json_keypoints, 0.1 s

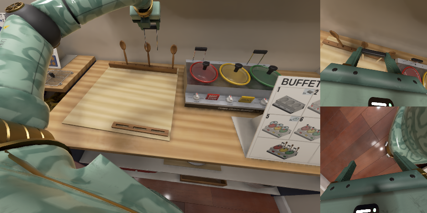R 83 -323 408, -26 0 -97, -1 100 0, 110. L 678 395 1139, 68 30 -67, 43 -90 3, 65. Base. Head 30 50. Camera 157 39 1309, 56 32 -77, 50 -87 0
{"right": {"points": [114.2, -323.1, 523.5, 83.8, -388.3, 407.5, 82.6, -258.4, 407.5]}, "left": {"points": [596.6, 359.5, 1219.8, 696.2, 356.9, 1140.5, 659.9, 433.7, 1138.0]}, "base": [0.0, 0.0, 0.000], "head": [0.525, 0.873]}

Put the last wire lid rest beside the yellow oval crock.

{"right": {"points": [114.2, -323.3, 523.3, 83.8, -388.4, 407.2, 82.6, -258.4, 407.4]}, "left": {"points": [597.0, 358.4, 1219.7, 695.4, 358.6, 1140.5, 661.6, 430.1, 1138.1]}, "base": [21.7, -44.6, -0.047]}
